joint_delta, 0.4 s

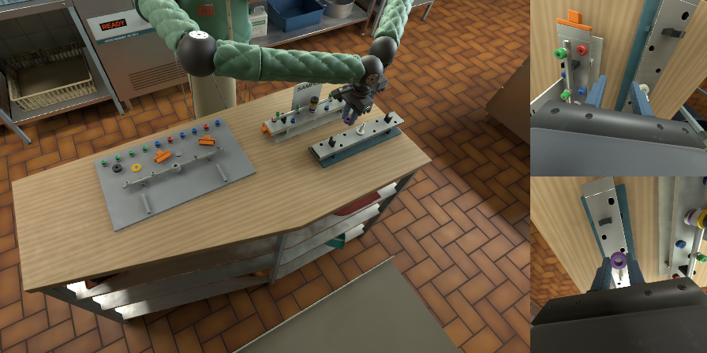R joints 98 -5 -99 75 100 -83 -20, 744 330 158, -1 0 -100, -99 -15 1, 27. L joints 113 73 -117 117 93 -83 -38, 655 446 146, 1 0 -100, 99 15 1, 42. Torso joints 630. Base. Camera 1357 -246 938, -50 22 -84, 33 94 5

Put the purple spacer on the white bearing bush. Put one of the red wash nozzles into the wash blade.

R491411497388506499478474 L520616506598474449494500 T499 B500500500
